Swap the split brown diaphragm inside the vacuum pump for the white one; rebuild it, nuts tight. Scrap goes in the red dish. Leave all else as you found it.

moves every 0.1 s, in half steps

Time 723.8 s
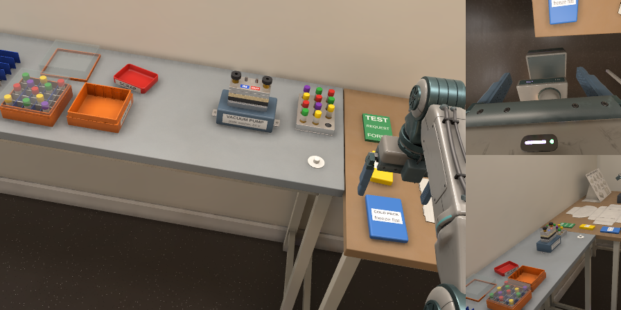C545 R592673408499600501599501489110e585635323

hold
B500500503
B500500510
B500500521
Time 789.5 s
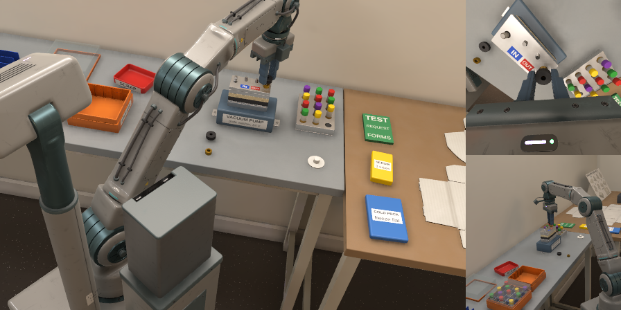C545 R541695525500600500564500577025e490650454

R502498498500378502500
R504498498500378500500
R504498498500378500500
R504498498500386500508
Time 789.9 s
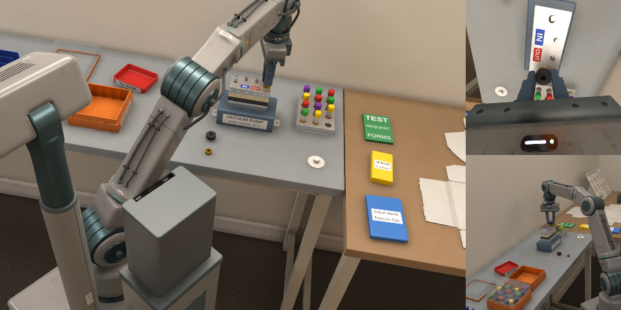C545 R541695525500600500480500598025e494650452

R504498498500428500500
R504498498500482500510
R504498498500546498508
R498500502500594498500
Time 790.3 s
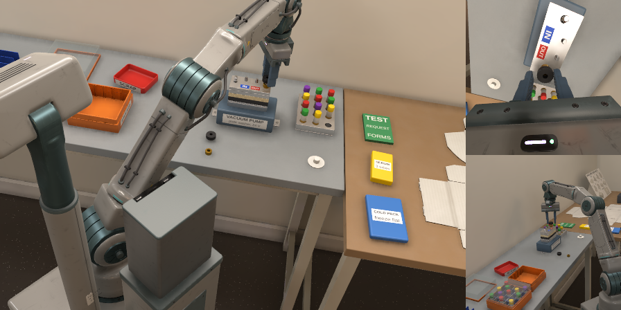C545 R542695524500600500483500599034e494651452

R496500502500618500500e489498507
R498500500500622500500
R500500500500622500500
R498500502500622498500
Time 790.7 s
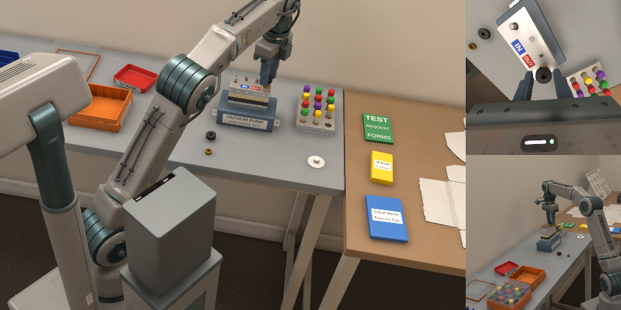C545 R541695525500600500566500575034e491650453

R500500500500622498500
R500500500500622500500
R502500498500622500500
R502500500500622500500e493500507
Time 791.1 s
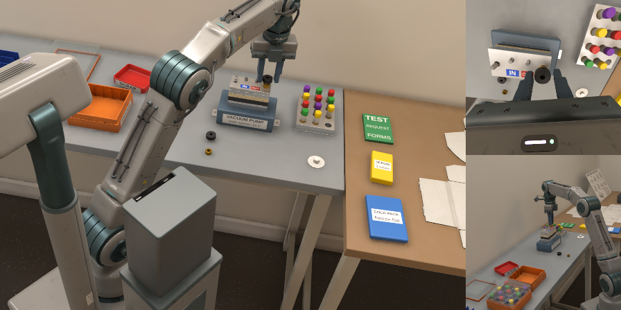C545 R541695524500600500600500496034e488649456

R500500500500622500500
R500500500500622500500
R498500500500622498500
R500500500500624498500
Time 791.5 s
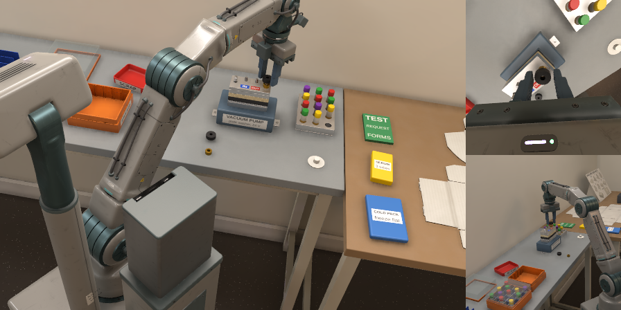C545 R541695524500600500568500427034e486649458

R500500500500624500500
R500500500500622500500
R500500500500622498500e493500507
R500500498500622498500
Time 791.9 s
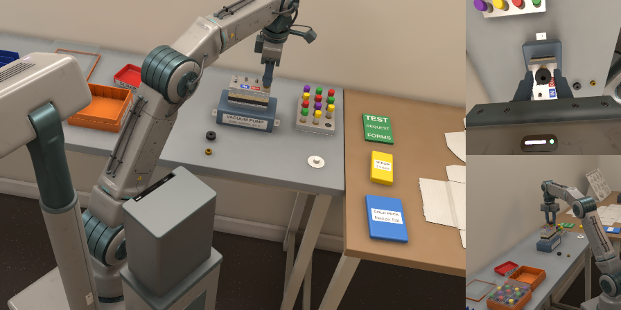C545 R541695524500600500474500404034e483649460

R500500498500622500500
R498500500500622500500
R500500502500622498500
R500500500500622498500
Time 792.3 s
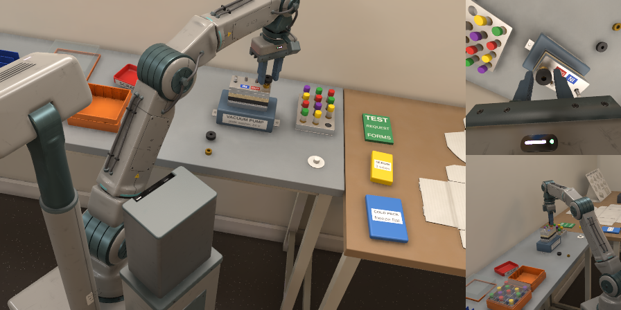C545 R541695524500600500413500450034e481650463

R500500500500622498500
R500500500500614498495
R500500500500572500500
R500498498500528500500
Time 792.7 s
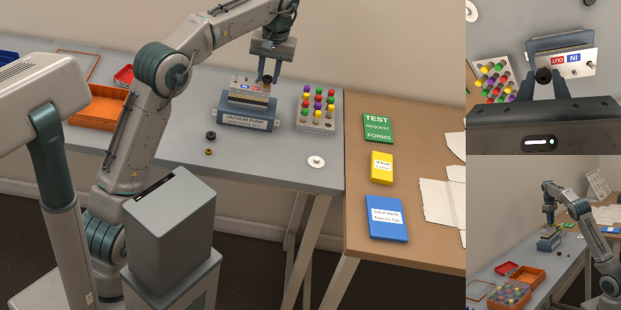C545 R541695524500600500403500524029e479651465

hold
R500498500500492500492
R500498500500450500500e509496489
R502498500500404500500
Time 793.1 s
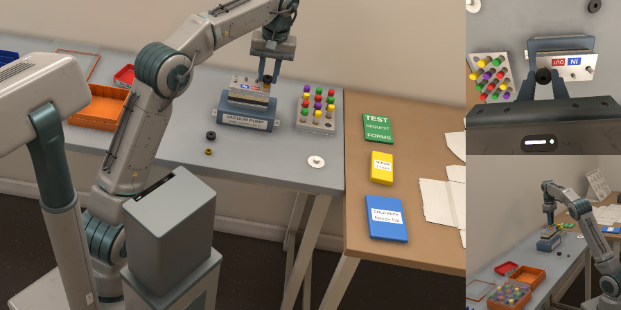C545 R541695524500600500400500502026e479650464

R502498500502380502500
R502498500500376502493
R502498500500378500504
R502498500500378502500
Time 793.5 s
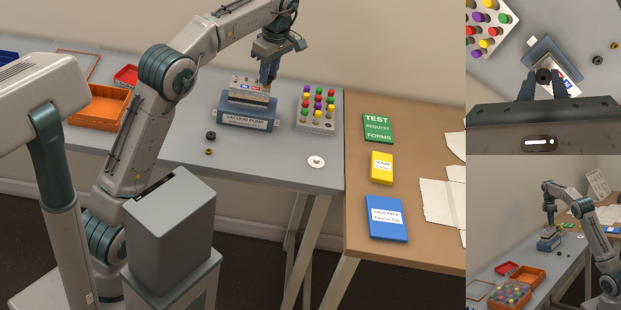C545 R541695524500600500428500430025e482650462

R502496498500378502500
R500496498500378502500
R500496498500378500500
R500496498500378500500e517502488
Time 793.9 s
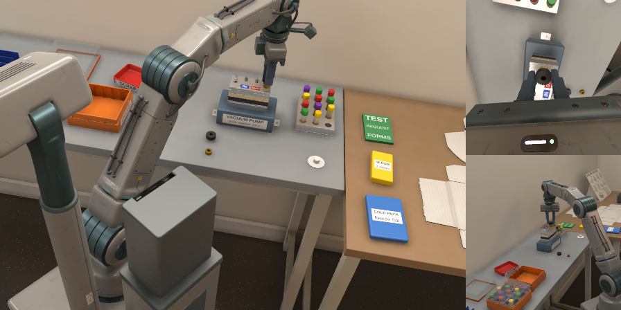C545 R541695525500600500520500402025e484649459

R500496498498378502500
R502496498498376502500
R502494498500376500500
R502494498500378500500
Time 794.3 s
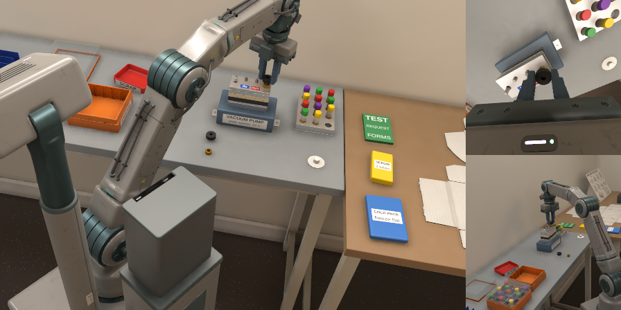C545 R541695525500600500584500446025e487650457

R502494498500378500500
R502494496500378500500
R502494496500378502500
R502494496500378502500e521502488
